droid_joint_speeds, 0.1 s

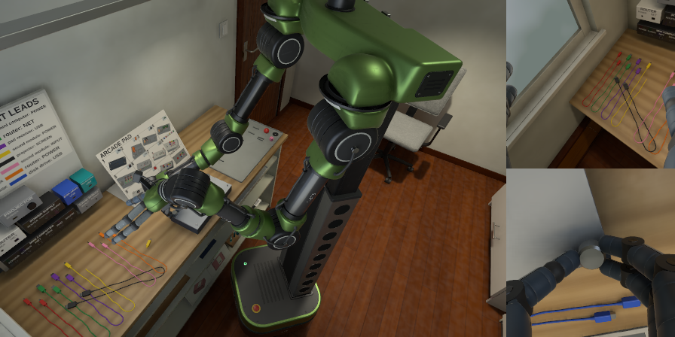R joints -11 23 44 -16 -103 -23, 501 -170 63, 2 0 -100, 81 58 1, 15, tips 0 -17 144, 12 15 146, -12 15 145. L joints 0 8 133 34 -98 69, 597 166 522, 85 5 -53, -16 -93 -34, 126, tips 0 75 145, 12 -75 147, -12 -74 146. Torso joints 825. Base. Camera 421 667 1184, -22 -66 -72, -97 24 7

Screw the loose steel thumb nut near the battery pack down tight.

[0.30, -0.01, 0.01, 1.15, 0.05, 1.66, 1.00, 0.000, 0.000, 0.000, 0.000, 0.000, 0.000, 0.000, 0.000, 0.000, 0.00, 0.00, 0.00, 0.00, 0.00, 0.00, 0.00, 0.000, 0.000, 0.000, 0.000, 0.000, 0.000, 0.000, 0.000, 0.000, 0.000, 0.000, 0.000, 0.00]
